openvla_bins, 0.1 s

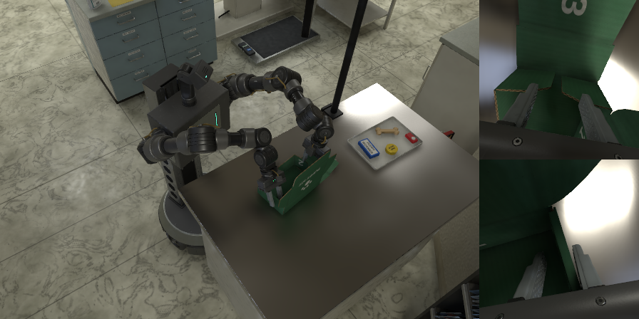R 152 172 1602, 24 89 38, -80 40 -45, 37. L 306 16 1672, -12 68 72, 64 61 -47, 57. Base. Camera 1423, -1 -60 -80

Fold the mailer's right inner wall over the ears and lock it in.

127 130 128 132 130 122 69 128 119 118 127 129 128 138 128 128 128
